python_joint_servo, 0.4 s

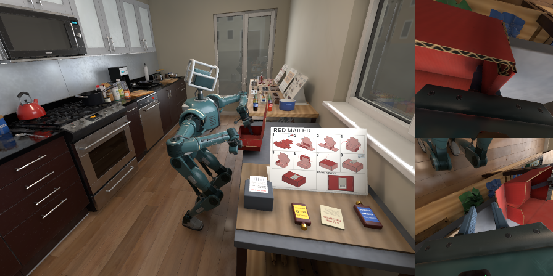R joints 84 86 -84 129 121 -66 33, 321 -214 66, -2 63 -77, -6 77 63, 34. L joints 95 55 -99 140 64 -85 91, 374 181 23, 41 3 -91, -6 100 0, 9. Torso joints 253. Base. Camera 525 -1271 648, -31 85 -42, 95 32 -6
right.servo_j([1.472, 1.494, -1.470, 2.250, 2.117, -1.146, 0.569])
right.gripper.move(0.034)
left.servo_j([1.654, 0.954, -1.725, 2.447, 1.111, -1.485, 1.594])
left.gripper.move(0.009)
torso.move(0.253)
base.move(0.000, 0.000, 0.000)

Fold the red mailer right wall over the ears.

right.servo_j([1.476, 1.438, -1.442, 2.227, 2.178, -1.067, 0.594])
right.gripper.move(0.067)
left.servo_j([1.653, 0.952, -1.726, 2.449, 1.107, -1.485, 1.594])
left.gripper.move(0.007)
